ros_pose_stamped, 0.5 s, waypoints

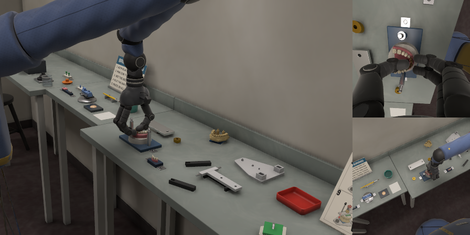R 595 -101 866, 1 0 -100, -100 -8 -1, 7, tips 0 -16 159, 15 14 161, -15 14 160. Camera -23 -1301 1413, 52 78 -34, 84 -54 4
pose: {position: {x: 0.5951, y: -0.1006, z: 0.8663}, orientation: {x: -0.736, y: 0.677, z: -0.003, w: 0.002}}
gripper: {position: 0.0075}
thumb: {thumb_x: 0.0000, thumb_y: -0.0157, thumb_z: 0.1589}
index: {index_x: 0.0152, index_y: 0.0141, index_z: 0.1606}
middle: {middle_x: -0.0152, middle_y: 0.0144, middle_z: 0.1604}

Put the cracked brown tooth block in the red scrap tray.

pose: {position: {x: 0.5950, y: -0.1007, z: 0.8663}, orientation: {x: -0.736, y: 0.677, z: -0.003, w: 0.002}}
gripper: {position: 0.0000}
thumb: {thumb_x: 0.0000, thumb_y: -0.0128, thumb_z: 0.1571}
index: {index_x: 0.0152, index_y: 0.0078, index_z: 0.1590}
middle: {middle_x: -0.0152, middle_y: 0.0091, middle_z: 0.1592}
